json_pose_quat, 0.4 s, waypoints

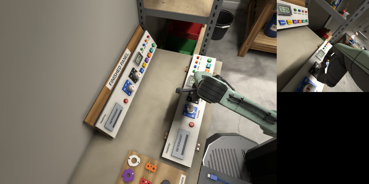R 378 -252 934, 1 -1 -100, -24 -97 1, 11, tips 23 35 128, 23 77 130, 8 54 76, -13 52 67. Camera 562 160 1646, 10 -51 -85, -99 -2 -10
{"arm": {"position": [0.378, -0.252, 0.934], "rotation": [0.004, 0.993, -0.121, 0.005], "gripper": 0.011, "thumb": [0.023, 0.035, 0.128], "index": [0.023, 0.077, 0.130], "middle": [0.008, 0.054, 0.076], "ring": [-0.013, 0.052, 0.067]}}

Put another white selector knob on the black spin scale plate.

{"arm": {"position": [0.375, -0.250, 0.925], "rotation": [0.002, 0.987, -0.161, -0.001], "gripper": 0.000, "thumb": [0.023, 0.041, 0.126], "index": [0.025, 0.070, 0.128], "ring": [-0.013, 0.051, 0.068]}}
